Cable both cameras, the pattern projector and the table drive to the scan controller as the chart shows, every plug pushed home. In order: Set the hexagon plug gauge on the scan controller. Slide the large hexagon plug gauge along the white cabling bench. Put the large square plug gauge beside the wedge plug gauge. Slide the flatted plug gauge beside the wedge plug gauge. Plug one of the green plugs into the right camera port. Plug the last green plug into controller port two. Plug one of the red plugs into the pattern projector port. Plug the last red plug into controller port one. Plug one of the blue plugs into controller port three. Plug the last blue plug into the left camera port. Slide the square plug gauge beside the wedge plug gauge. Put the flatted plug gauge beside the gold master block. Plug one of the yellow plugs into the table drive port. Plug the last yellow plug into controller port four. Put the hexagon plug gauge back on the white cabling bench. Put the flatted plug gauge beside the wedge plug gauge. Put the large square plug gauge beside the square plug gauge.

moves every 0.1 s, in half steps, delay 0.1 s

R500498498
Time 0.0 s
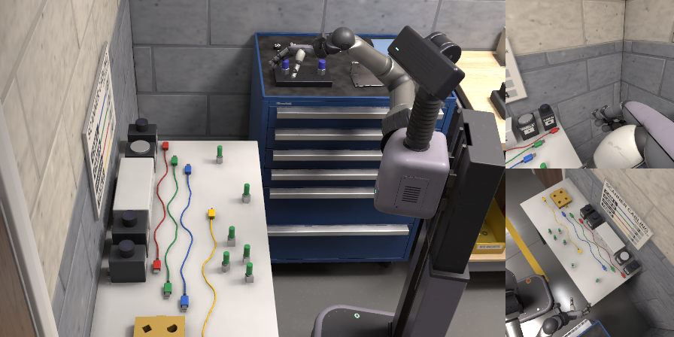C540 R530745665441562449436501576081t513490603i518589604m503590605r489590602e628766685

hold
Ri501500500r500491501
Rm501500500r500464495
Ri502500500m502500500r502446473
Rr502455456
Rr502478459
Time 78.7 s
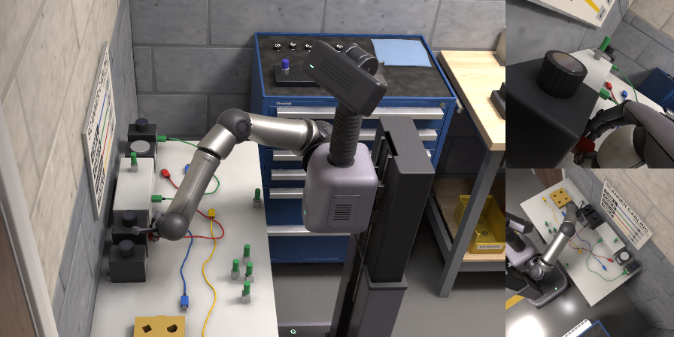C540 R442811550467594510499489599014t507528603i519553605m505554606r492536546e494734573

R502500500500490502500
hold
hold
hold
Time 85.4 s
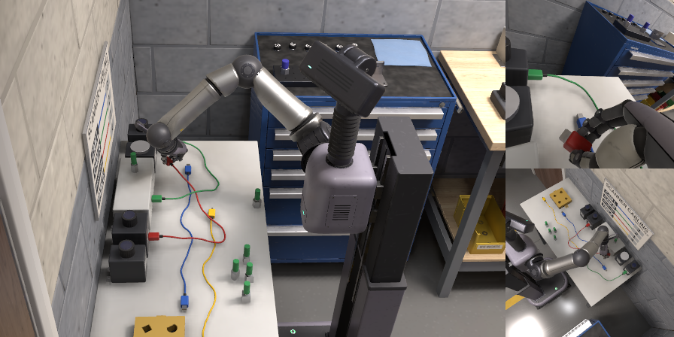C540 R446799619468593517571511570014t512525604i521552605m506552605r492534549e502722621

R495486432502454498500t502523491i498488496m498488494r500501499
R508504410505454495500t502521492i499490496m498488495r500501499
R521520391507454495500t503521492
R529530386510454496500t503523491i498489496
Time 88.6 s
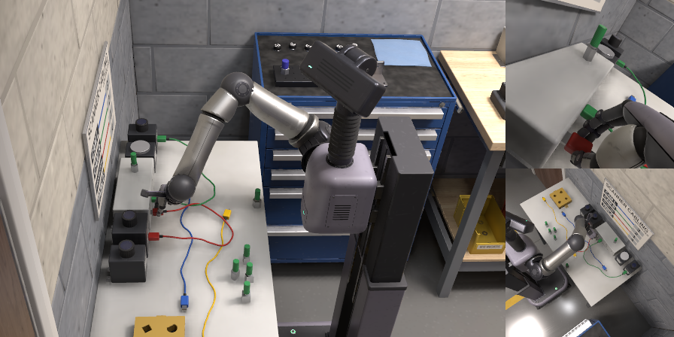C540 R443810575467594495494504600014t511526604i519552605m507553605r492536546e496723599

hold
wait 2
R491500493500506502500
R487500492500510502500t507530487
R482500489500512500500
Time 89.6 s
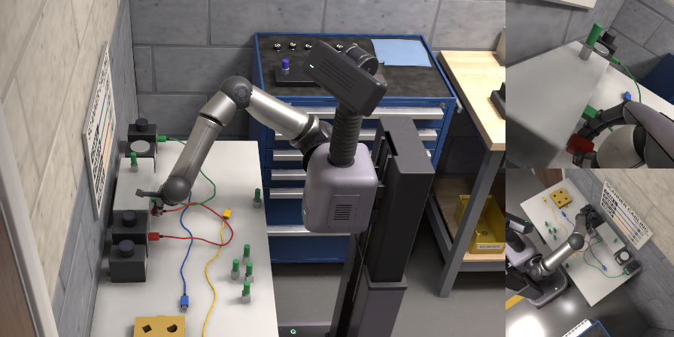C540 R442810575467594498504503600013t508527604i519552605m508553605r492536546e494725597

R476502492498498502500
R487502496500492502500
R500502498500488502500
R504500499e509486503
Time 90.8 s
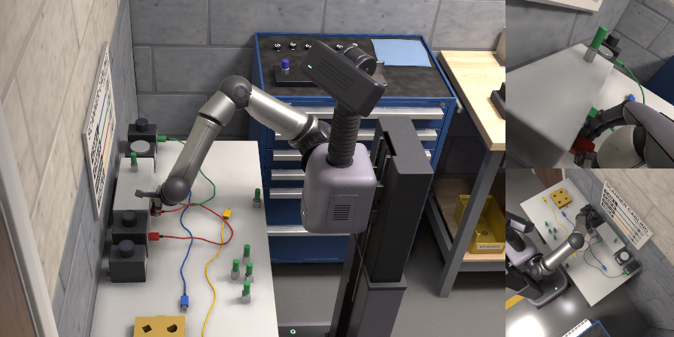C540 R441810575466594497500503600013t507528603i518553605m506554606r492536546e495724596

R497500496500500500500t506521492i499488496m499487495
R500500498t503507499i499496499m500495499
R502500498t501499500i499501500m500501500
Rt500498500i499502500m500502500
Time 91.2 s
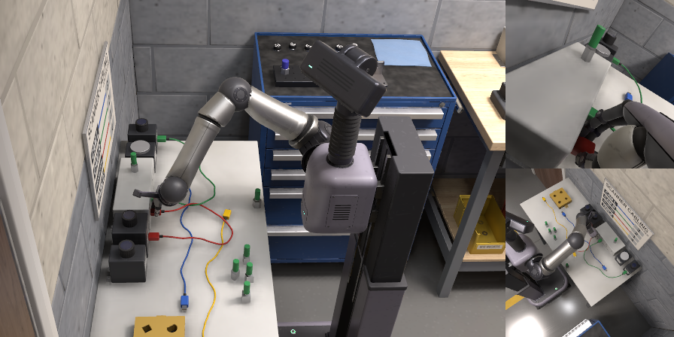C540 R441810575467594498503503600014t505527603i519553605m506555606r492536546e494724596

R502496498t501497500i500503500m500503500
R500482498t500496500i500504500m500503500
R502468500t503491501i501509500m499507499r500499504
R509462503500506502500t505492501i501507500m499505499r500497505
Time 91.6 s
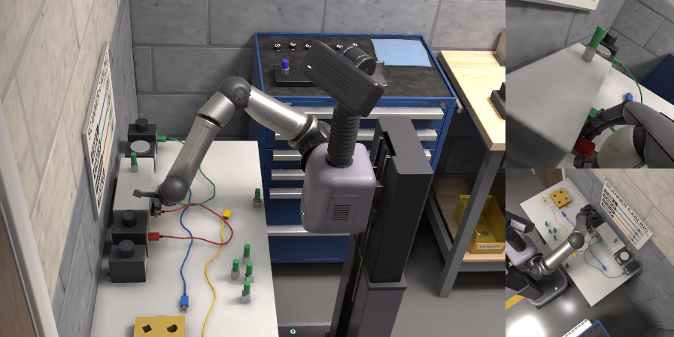C540 R441809574466594498503503600021t506524603i518557605m506558606r492536546e495724596

R518468509500516500500t505494501i501504500r500498506
R525474520500528500500t504497501r500499505
R527480532502538500500r500500504
R529482544502544500500
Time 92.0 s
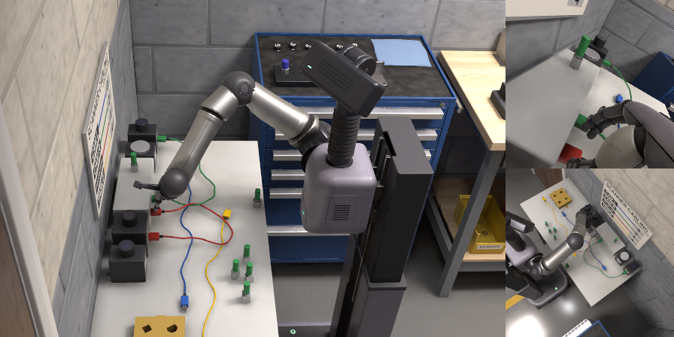C540 R442804576466594500509503600034t510517604i519563606m505563605r492534552e497721598

R528484552502546500500t501500500
R527488558502546500500r500500501
R528492562502546500500
R526492563502546500500
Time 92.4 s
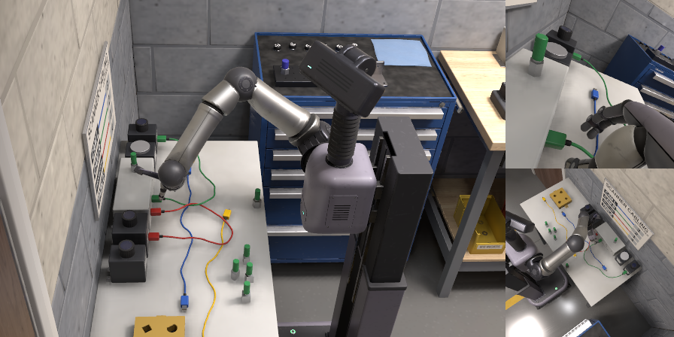C540 R448801586468594511538503592034t512516605i520563606m505563605r492534555e498719602

R524494563502546500500
R522494563502546500500
R520496564502546500500
R518496564502546500500
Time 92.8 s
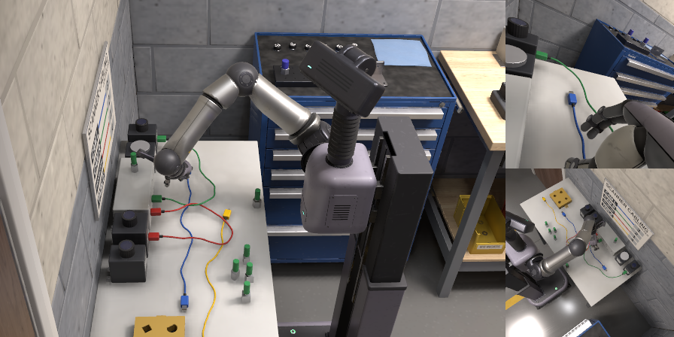C540 R452800596472594519560502580034t512516605i520563606m505563605r492534555e499719607

R518498564502546500500
R518500564502544500500
R518500564502544500500
R516502562502544500500
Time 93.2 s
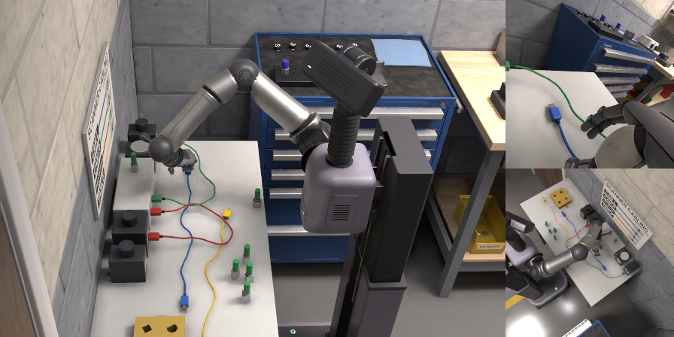C540 R456800610479594528582501557034t512516605i520563606m505563605r492534556e500721614

R516502560502546500500
R512504553502546500500
R509504545502546500500
R508504535502544500500
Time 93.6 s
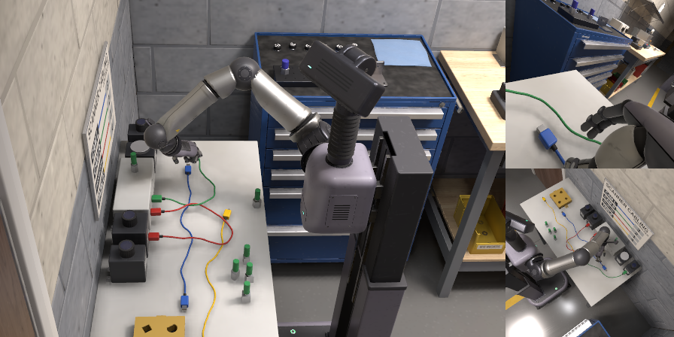C540 R458800621489594533595501531034t512516605i520563606m505563605r492534556e500723620

R506506525502540500500
R504504514502526500500
hold
R502500500
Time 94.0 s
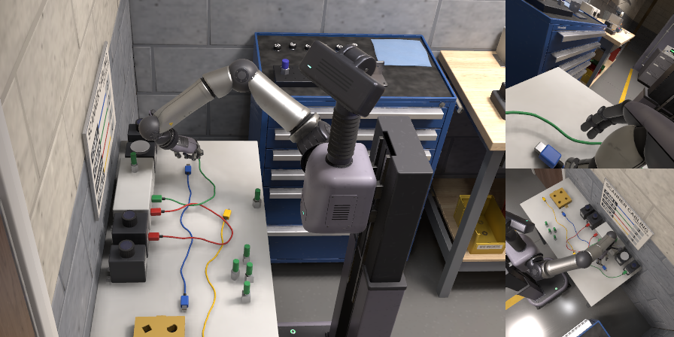C540 R459801627497593536600500507034t512516605i520563606m505563605r492534556e499726623

hold
hold
R500518512
R500540526
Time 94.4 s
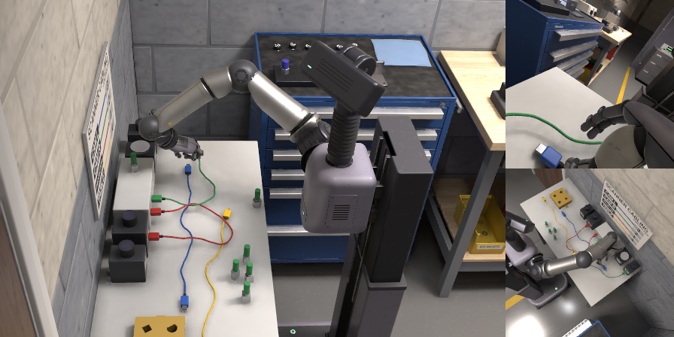C540 R459802627498593536600500506034t512516605i520563606m505563605r492534556e499727623

R500566528
R501580520
R502576510
R502560502
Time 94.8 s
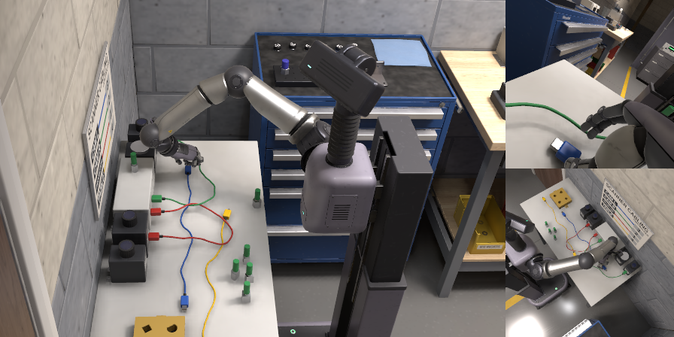C540 R459814632498593536600500506034t512516605i520563606m505563605r492534556e497732624

R502534498
R502514498
hold
Rt500504500i500495500m500496500
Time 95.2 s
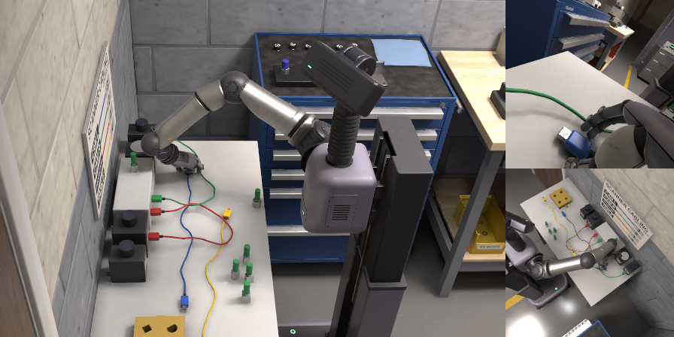C540 R459820632498593536600500506034t512516605i520563606m506563605r492534556e494737624

Rt500512500i500487500m500488500
hold
Rt500507500i500493500m499489500
Rt500499500i500498499m499495500
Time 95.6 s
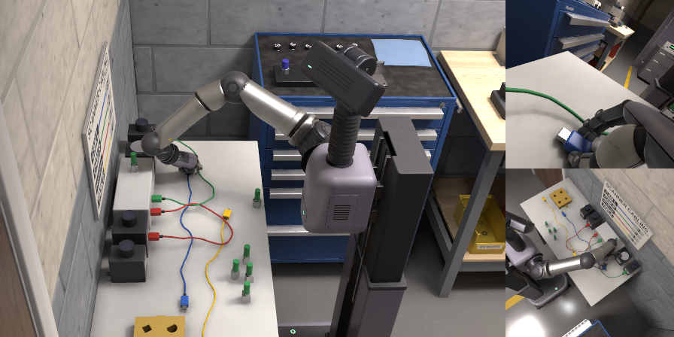C540 R460820632498593536600500506017t512524605i520553606m506554605r492534556e494737624

Rt501513496i499491497m499494498r500500499
Rt503525491i498486495m499489495r500500497
Rt504534484i497482493m499485492
R500498498m499486493
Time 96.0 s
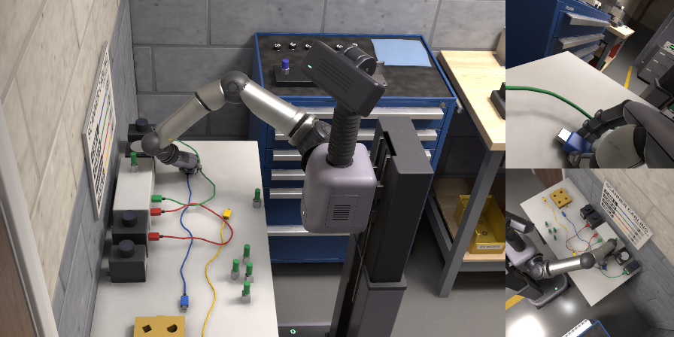C540 R460820632498593536600500506015t512524605i520551605m505552605r492534554e494737624

R500488500r500500498e501490494
R502474500500498500500t505532485i498482493r500500498
R505458503500492500500t503525490i499485494m500489495r500500498
R507446505500484500500t503522492i499486495m501491496r500500498
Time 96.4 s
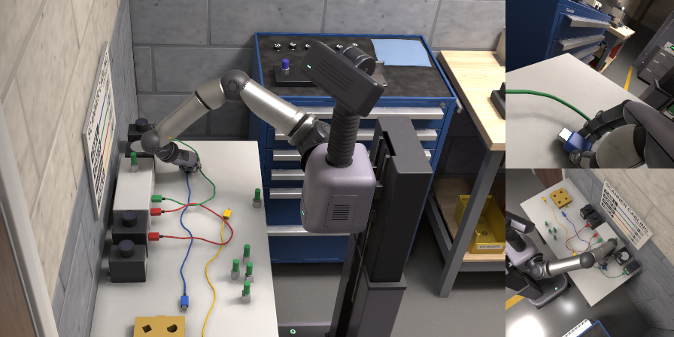C540 R459818632498593536600500506014t512525604i518552606m504552605r492534552e495735623

R508436501500472500500t502521492i499487495r500500498
R507430493500462500500t502520493i499488496m500491496r500500498
R505428479500456500500t502519493m499492496r500501498
R499428468500456500500t502519494
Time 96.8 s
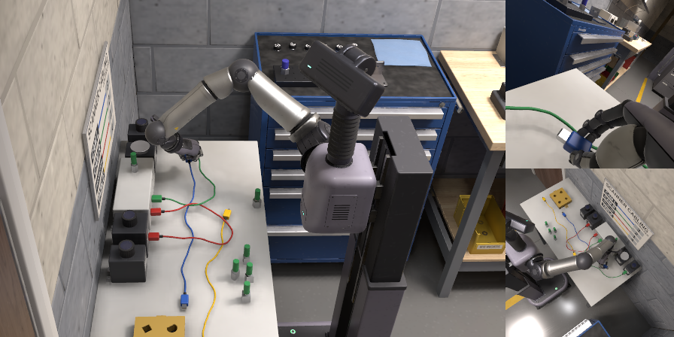C540 R460806632491593535597500525015t512525604i520552606m505552605r492534549e500727624

R495434458502456500500
R492440451502456500500t503521493m500491496r500501499
R490446447500456500500
R487452445500456500500
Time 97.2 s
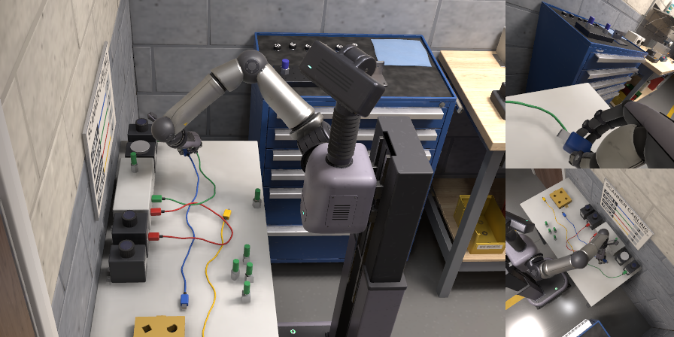C540 R459795625481593531586500551015t511524605i520551606m505552605r492535548e505718622

R486464450500456498500t503522492
R485478456500454498500
R486492464500454500500
R487506472500456500500t504523492i498488496
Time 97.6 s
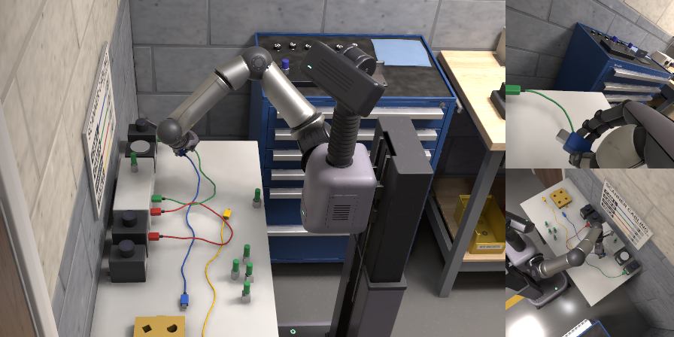C540 R456789616474593525568500573015t511524605i520551606m506552605r492536547e508714619

R491522479500456500500
R494538485500456500500
R498552484498456500500
R499560482498456500500
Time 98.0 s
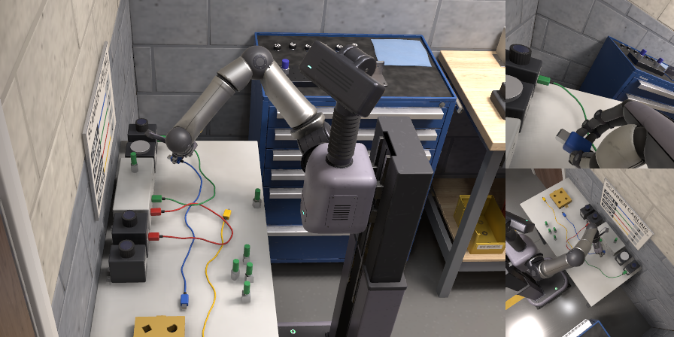C540 R454794612468593517546499589015t512525605i521551606m506552605r492536547e508713618

R502562473500454500500t503521493
R501560467500454500500
R501550465500456502500t504524491i497487495m499490496
R497542468500456500500t504522492i497488495m499491496
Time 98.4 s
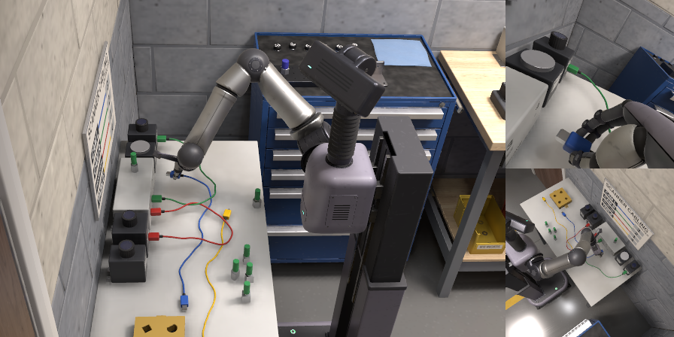C540 R453805608465593507519500598015t512524605i521551606m506552605r492536547e506715618

R494530475500462500500t504521493i498489496m499492497
R491520483500470500500
R494510491498482500500i498488496
hold
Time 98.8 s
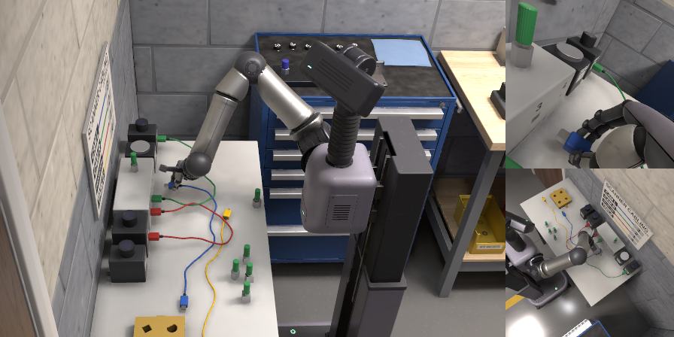C540 R452811603464593499496499600015t512524605i520551606m505552605r492536547e504717617

R500498498
hold
hold
R489496498502500502500
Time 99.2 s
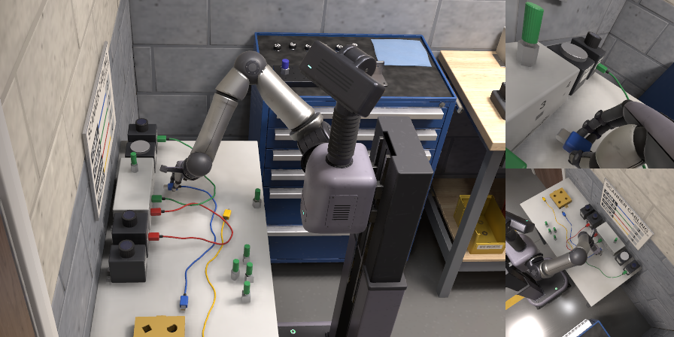C540 R452811603464593498494500600015t512524605i519551606m505552605r492536547e504717618

R478496499502502502500
R471496498
R469496497500502502500
R473496496500502502500
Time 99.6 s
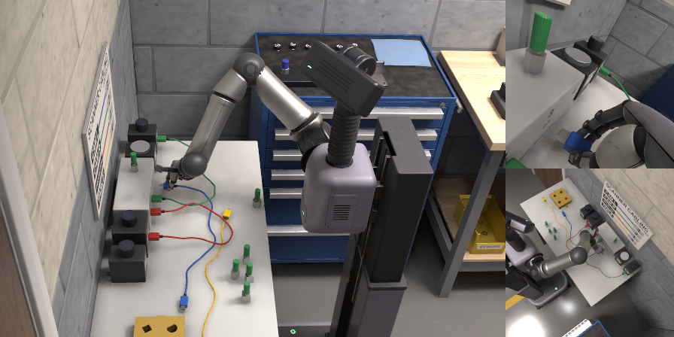C540 R448811603464593499495499600015t512524605i519551606m505552605r492536547e503718617

R477498497
R481498497
R483498497
R489498498
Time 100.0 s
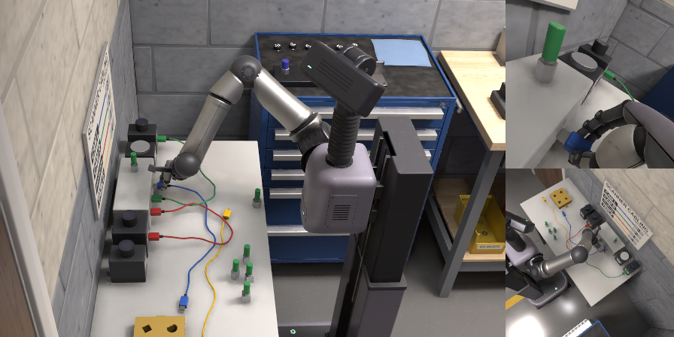C540 R443810603463593499496499600015t512524605i519551606m505552605r492536547e501719616

hold
Rt503523492i498487495m500491496
Rt504525490i498485494m500490495
Rt504527489i498484494m500488495
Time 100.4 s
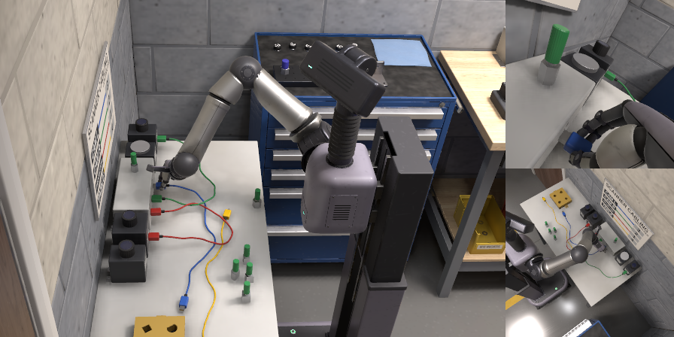C540 R443810603463593499496499600015t511525605i519551606m505552605r492536547e501720616

R497498496t505528489
R491498495500504500500t505528488
R485500492500506500500
R480500491500508500500t505526489i498485494m499489495
